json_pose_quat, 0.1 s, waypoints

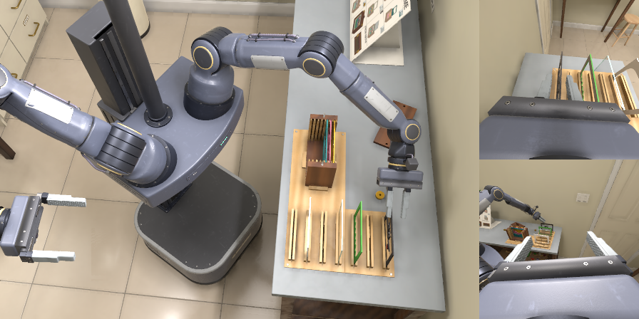R 230 -433 1313, 78 59 -21, 62 -77 16, 110. L 717 134 952, 41 -72 -56, -87 -50 0, 28. Base. Camera 731 -474 2169, -33 36 -87, 80 60 -6
{"right": {"position": [0.230, -0.433, 1.313], "rotation": [0.150, -0.716, -0.304, -0.610], "gripper": 0.110}, "left": {"position": [0.717, 0.134, 0.952], "rotation": [0.235, 0.766, -0.441, 0.406], "gripper": 0.028}, "base": [0.000, 0.000, 0.000]}

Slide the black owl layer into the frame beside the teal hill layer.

{"right": {"rotation": [0.150, -0.715, -0.305, -0.611]}, "left": {"position": [0.729, 0.112, 0.934], "rotation": [0.234, 0.766, -0.440, 0.406]}, "base": [0.000, 0.000, -0.001]}
